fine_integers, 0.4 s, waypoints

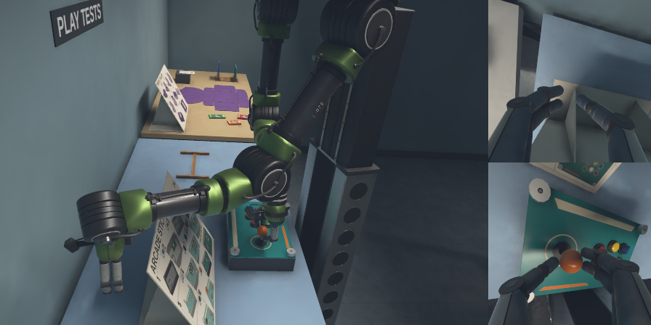R 176 98 108, 3 -38 -93, 8 -92 38, 32, tips 0 -25 145, 12 25 147, -12 25 146. L 610 294 191, 0 0 -100, -8 -100 0, 18, tips 0 18 145, 12 -17 146, -12 -17 146. Base. Camera 577 943 820, -31 -83 -46, -95 31 8
17639,9798,10827,27496,1265,248,3232,0,-2457,14529,1151,2491,14672,-1152,2479,14642,61003,29364,19136,-31384,1317,72,1833,0,1807,14515,1151,-1748,14649,-1152,-1726,14649,0,0,0

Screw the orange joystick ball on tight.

17405,9550,10759,23934,14536,2740,3647,0,-2749,14533,1152,2559,14664,-1151,2696,14641,61011,29340,19144,-31370,1317,72,1811,0,1772,14505,1152,-1758,14644,-1151,-1686,14638,-3,-4,5
